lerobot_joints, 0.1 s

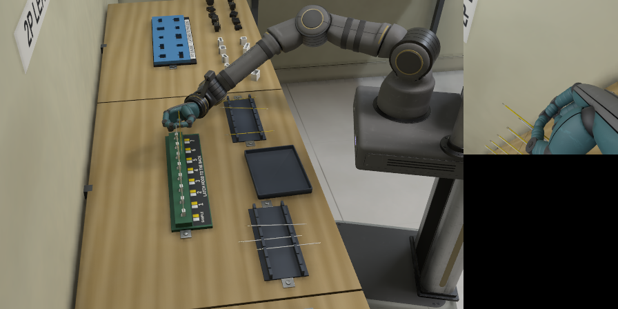R joints 21 80 50 66 64 51 -40, 597 269 929, -34 94 10, 94 34 -4, 0, tips 15 33 90, 16 42 91, 6 37 53. Torso joints 502. Base. Camera 324 1222 1647, 12 -77 -63, -99 -16 0
{"j1.pos": 20.9, "j2.pos": 80.4, "j3.pos": 50.0, "j4.pos": 65.7, "j5.pos": 63.5, "j6.pos": 50.7, "j7.pos": -39.8, "grip.pos": 0, "thumb_x.pos": 14.8, "thumb_y.pos": 33.2, "thumb_z.pos": 89.7, "index_x.pos": 16.3, "index_y.pos": 42.4, "index_z.pos": 91.0, "middle_x.pos": 5.7, "middle_y.pos": 37.4, "middle_z.pos": 52.8, "t1.pos": 502.3, "forward.pos": 0.0, "left.pos": 0.0, "turn_left.pos": 0.0}

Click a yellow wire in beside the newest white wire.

{"j1.pos": 21.7, "j2.pos": 82.4, "j3.pos": 53.2, "j4.pos": 68.0, "j5.pos": 67.6, "j6.pos": 46.8, "j7.pos": -44.6, "grip.pos": 0, "thumb_x.pos": 15.3, "thumb_y.pos": 36.7, "thumb_z.pos": 87.9, "index_x.pos": 16.4, "index_y.pos": 39.7, "index_z.pos": 89.5, "middle_x.pos": 5.6, "middle_y.pos": 36.9, "middle_z.pos": 53.4, "t1.pos": 502.4, "forward.pos": 0.0, "left.pos": -0.1, "turn_left.pos": 0.0}
